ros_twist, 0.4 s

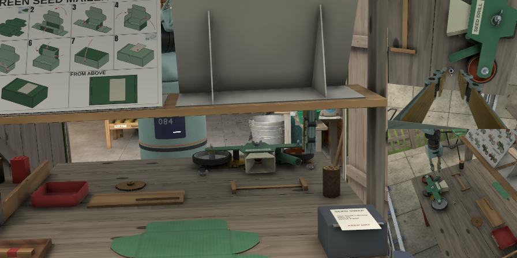R 663 470 933, -1 -2 -100, -100 2 1, 33. Camera 2398 171 1363, -98 -3 -21, -2 100 -5

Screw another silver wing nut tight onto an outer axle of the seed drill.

twist: {linear: {x: 0.006, y: 0.011, z: -0.060}, angular: {x: -0.01, y: -0.01, z: 0.12}}
gripper: {position: 0.033}
